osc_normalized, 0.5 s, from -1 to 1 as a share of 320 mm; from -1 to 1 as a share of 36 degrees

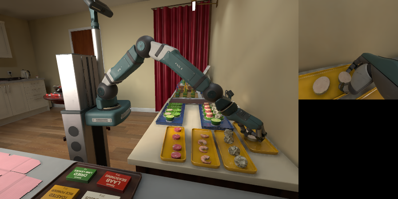R 746 -214 21, 38 29 -88, 61 -79 0, 21, tips 16 21 124, 15 70 125, 6 43 69. Base. Camera 424 -799 314, -15 96 -23, 99 14 -4

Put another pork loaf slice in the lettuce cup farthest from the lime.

[-0.013, 0.019, 0.051, 0.000, 0.000, 0.000, 0.87, 0.000, 0.000, 0.000, 0.000, 0.000, 0.000, 0.000, 0.000, 0.000, 0.000, 0.000, 0.000]
